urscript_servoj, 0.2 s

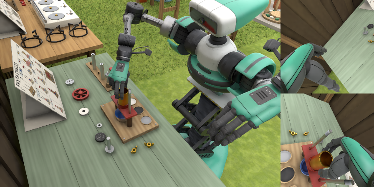R joints 125 56 -101 117 92 -55 20, 512 -92 949, 1 0 -100, 72 69 1, 57, tips 15 10 125, 24 83 126, 6 82 126, -10 41 66, -21 39 60. L joints 104 66 -28 90 86 -115 4, 459 398 1185, 0 0 -100, -95 30 0, 96, tips 15 12 123, 21 -106 124, 4 -106 125, -13 -107 122, -28 -104 102. Torso joints 157. Base. Camera 836 561 1592, -40 -63 -67, -86 51 3
servoj([2.1880, 0.9705, -1.7547, 2.0377, 1.5985, -0.9662, 0.3499]) # right
rq_move(103) # right
set_thumb([0.015, 0.010, 0.125]) # right
set_index([0.024, 0.083, 0.126]) # right
set_middle([0.006, 0.082, 0.126]) # right
set_ring([-0.010, 0.041, 0.066]) # right
set_little([-0.021, 0.039, 0.060]) # right
servoj([1.8160, 1.1510, -0.4972, 1.5747, 1.5010, -2.0036, 0.0671]) # left
rq_move(0) # left
set_thumb([0.015, 0.012, 0.123]) # left
set_index([0.021, -0.106, 0.124]) # left
set_middle([0.004, -0.106, 0.125]) # left
set_ring([-0.013, -0.107, 0.122]) # left
set_little([-0.028, -0.104, 0.102]) # left
set_torso([0.157])
set_base([0.000, 0.000, 0.0000])

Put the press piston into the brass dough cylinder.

servoj([2.2126, 0.9543, -1.7184, 2.0126, 1.6439, -1.0104, 0.3385]) # right
rq_move(110) # right
set_thumb([0.015, 0.012, 0.125]) # right
set_index([0.024, 0.081, 0.126]) # right
set_middle([0.006, 0.079, 0.126]) # right
set_little([-0.021, 0.039, 0.059]) # right
servoj([1.8159, 1.1518, -0.4967, 1.5748, 1.5016, -2.0036, 0.0667]) # left
